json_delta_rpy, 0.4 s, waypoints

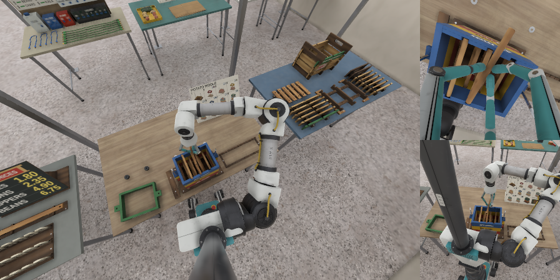R 418 2 282, 0 1 -100, 8 -100 -1, 12, tips 0 -15 199, 7 6 199, -10 6 198. Base. Camera 97 -21 1053, 42 -11 -90, -26 -97 0

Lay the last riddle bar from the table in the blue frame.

{"arm": {"position": {"x": -37.7, "y": -71.9, "z": -23.2}, "rotation": {"roll": -0.4, "pitch": 0.1, "yaw": 6.5}, "grip": 0.00, "thumb": {"thumb_x": 0.0, "thumb_y": 4.0, "thumb_z": -1.6}, "index": {"index_x": -1.9, "index_y": -3.7, "index_z": -1.0}, "middle": {"middle_x": 0.1, "middle_y": -1.7, "middle_z": 0.3}}, "base": {"forward": 0.0, "left": -0.1, "turn_left": 0.0}}
